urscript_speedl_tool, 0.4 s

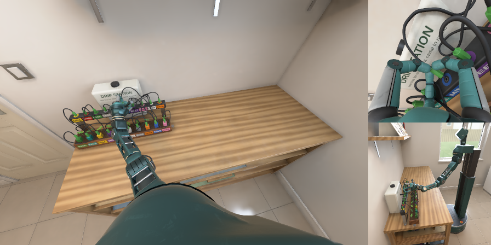R -388 510 601, -21 20 96, 4 98 -20, 6, tips 0 -7 133, 12 7 137, -12 7 137. Base. Camera 711, 0 77 64, 100 0 0

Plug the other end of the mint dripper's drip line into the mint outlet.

speedl(in_tool([0.000, 0.016, -0.033, 0.00, 0.00, 0.00]), a=5)
rq_move(255)
set_thumb([0.000, 0.002, 0.000])
set_index([0.000, 0.000, 0.000])
set_middle([0.000, 0.000, 0.000])
set_base([0.000, 0.000, 0.000])
